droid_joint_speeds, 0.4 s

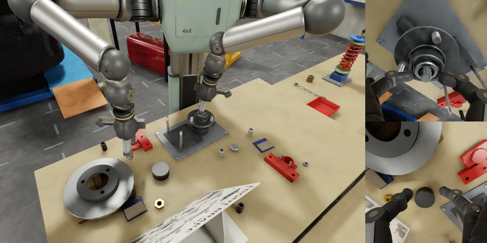R joints 111 52 -126 115 -68 4 -23, 463 -293 141, -1 -1 -100, -99 11 1, 42, tips 0 -31 145, 23 103 129, 0 29 147, -23 101 131. L joints 100 8 -114 134 -58 -9 9, 269 -6 119, -6 -13 -99, 93 -37 -1, 36, tips 0 28 129, 23 -91 138, 0 -26 131, -23 -91 138. Torso joints 798. Base. Camera 968 -192 707, -73 11 -67, 14 99 1

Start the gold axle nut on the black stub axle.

[-0.35, -0.67, 0.01, -0.87, 0.25, 0.18, -0.80, 0.67, 0.000, 0.000, 0.000, 0.000, 0.000, 0.000, 0.000, 0.000, 0.000, 0.000, 0.000, 0.000, 0.23, 0.36, 0.04, 0.17, -0.07, 0.19, 0.08, 0.67, 0.000, 0.000, 0.000, 0.000, -0.014, -0.010, 0.000, 0.000, 0.000, 0.000, -0.011, -0.009, -0.002, 0.000, 0.000, 0.000]
